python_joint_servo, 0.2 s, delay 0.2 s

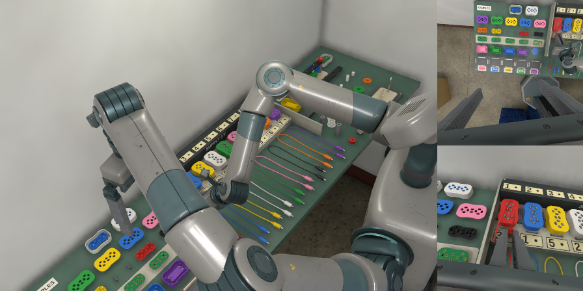R joints 108 -3 -130 103 -124 72 -48, 674 27 52, 69 -15 -71, -21 -98 0, 11. L joints 154 42 -127 78 -49 110 -151, 523 380 522, 0 0 -100, 0 -100 0, 128. Torso joints 615. Base. Camera 68 801 1264, 38 -60 -70, -88 -48 -7
right.servo_j([1.878, -0.057, -2.264, 1.798, -2.158, 1.248, -0.839])
right.gripper.move(0.011)
left.servo_j([2.689, 0.724, -2.214, 1.364, -0.857, 1.926, -2.641])
left.gripper.move(0.128)
torso.move(0.615)
base.move(0.000, 0.000, 0.000)

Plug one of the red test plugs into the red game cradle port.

right.servo_j([1.799, -0.038, -2.242, 1.774, -2.217, 1.287, -0.856])
right.gripper.move(0.000)
left.servo_j([2.683, 0.723, -2.215, 1.362, -0.859, 1.922, -2.643])
torso.move(0.616)
